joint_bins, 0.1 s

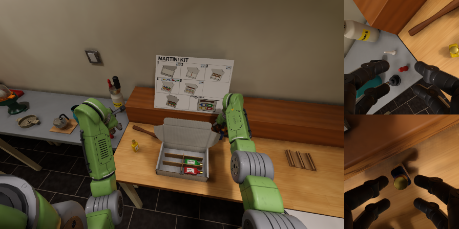R joints -2 32 37 27 142 107 -97, 680 -193 940, 13 -6 -99, -42 -91 0, 34, tips 18 -25 146, 18 25 146, -18 25 147, -18 -25 147. L joints 20 -5 41 104 131 133 154, 534 365 1088, 54 20 -82, -57 -63 -53, 33, tips 18 25 147, 18 -25 147, -18 -25 147, -18 25 146. Torso joints 780. Base. Camera 114 13 1628, 69 11 -72, 15 -99 0

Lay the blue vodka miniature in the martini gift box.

128 128 128 128 128 128 128 60 128 130 128 128 126 128 128 125 128 128 131 128 128 128 128 128 128 128 128 68 128 128 128 128 128 128 128 128 128 128 128 128 128 128 128 128
